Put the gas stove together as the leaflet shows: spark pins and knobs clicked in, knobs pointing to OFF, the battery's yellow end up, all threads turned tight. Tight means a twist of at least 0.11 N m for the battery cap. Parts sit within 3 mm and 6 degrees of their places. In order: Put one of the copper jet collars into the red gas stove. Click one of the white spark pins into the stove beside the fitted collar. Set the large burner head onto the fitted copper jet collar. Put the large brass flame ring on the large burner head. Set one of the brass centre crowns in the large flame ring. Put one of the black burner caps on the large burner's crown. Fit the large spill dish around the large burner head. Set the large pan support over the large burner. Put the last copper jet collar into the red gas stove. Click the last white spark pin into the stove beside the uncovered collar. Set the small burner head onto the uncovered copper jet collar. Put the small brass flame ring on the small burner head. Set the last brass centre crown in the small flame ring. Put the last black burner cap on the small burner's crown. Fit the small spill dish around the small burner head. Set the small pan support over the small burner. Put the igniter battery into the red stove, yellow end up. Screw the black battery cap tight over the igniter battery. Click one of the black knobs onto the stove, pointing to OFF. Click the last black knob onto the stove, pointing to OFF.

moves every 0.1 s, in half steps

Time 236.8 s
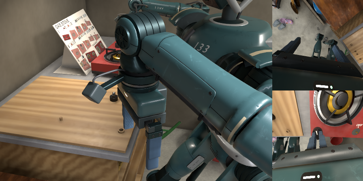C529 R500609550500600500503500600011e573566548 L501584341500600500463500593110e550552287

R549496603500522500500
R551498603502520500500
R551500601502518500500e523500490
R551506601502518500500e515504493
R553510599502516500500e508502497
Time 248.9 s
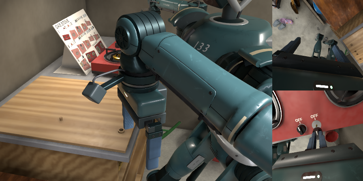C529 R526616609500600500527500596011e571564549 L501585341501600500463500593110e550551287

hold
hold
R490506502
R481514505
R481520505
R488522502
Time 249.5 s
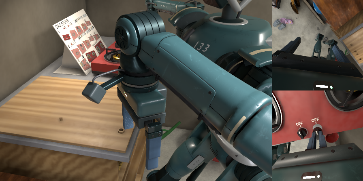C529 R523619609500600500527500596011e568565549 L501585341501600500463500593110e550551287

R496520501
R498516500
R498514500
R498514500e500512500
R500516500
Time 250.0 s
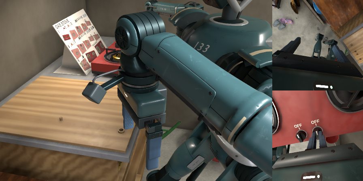C529 R522623609500600500527500596011e567566550 L501585341501600500463500593110e550551287

R500516500
R500516500
R500522500
R500528500
R500530500
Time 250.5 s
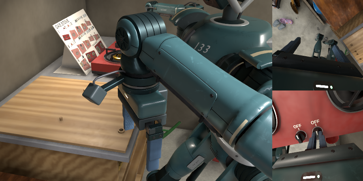C529 R523624609500600501528499596011e567567550 L501585340500600501463500593110e550552287

R500532500
R500530500
R500520500
R500510500
R500502500
R500496500
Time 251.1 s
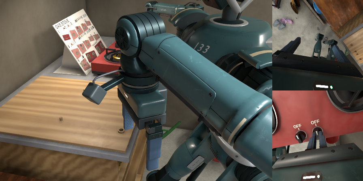C529 R523624609500600501528500596011e568567549 L501585341501600500463500593110e549552287

R500494500
hold
hold
R500494500500498500510
R500494500500498500509
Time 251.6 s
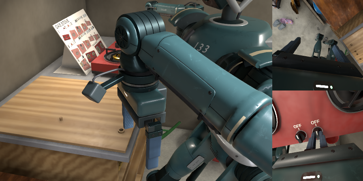C529 R522624609499600500527500596018e568566549 L501584341500600500463500593110e549552287

hold
hold
R500498500
R500482500
R500462498
R502438498
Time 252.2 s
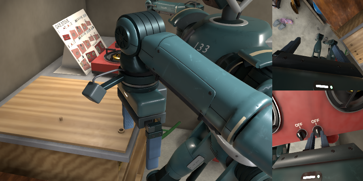C529 R522620609500600500527500596020e568565549 L501585341501600500463500593110e549552287

R510418496500500500540e500484502
R523410494
R537414490
R550422486e534456486
R554434485e539442479
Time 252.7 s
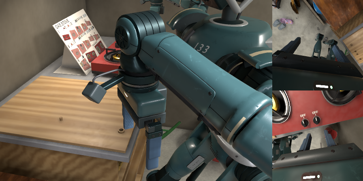C529 R530598607500600500527500596048e573558547 L501584341501600500463500593110e549552287

R544450487e531450481
R531468491e520470487
R515486495e511484492
Re504494497
hold
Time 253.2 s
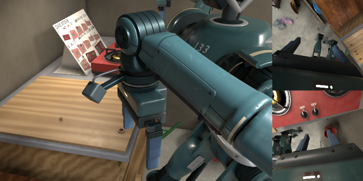C529 R537590605499600500527500596060e578550544 L501584341500600500463500593110e549552287

hold
hold
hold
hold
hold
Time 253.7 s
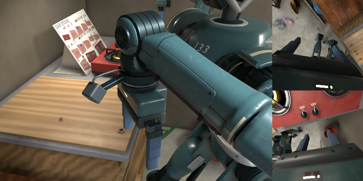C529 R537590605500600500527500596060e578550544 L501585341501600500463500593110e549552287

hold
hold
hold
hold
hold
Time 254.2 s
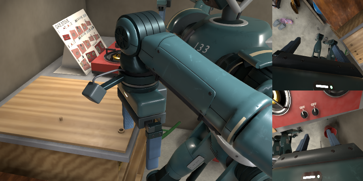C529 R537590605500600500527500596060e578550544 L501585341501600500463500593110e549552287

done
